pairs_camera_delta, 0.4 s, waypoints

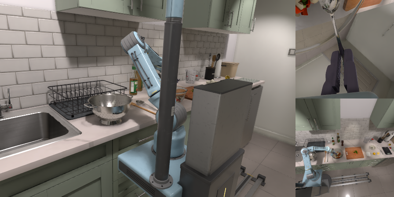R 202 -130 1352, 67 52 53, 15 -79 59, 7. Base. Camera 1351, 5 -96 -29

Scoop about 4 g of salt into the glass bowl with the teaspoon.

position x=-18 y=-4 z=-4 rotation rx=+2.5 ry=+4.2 rz=-14.4 grip=-6 | base forward=+0 left=+0 turn_left=+0.0
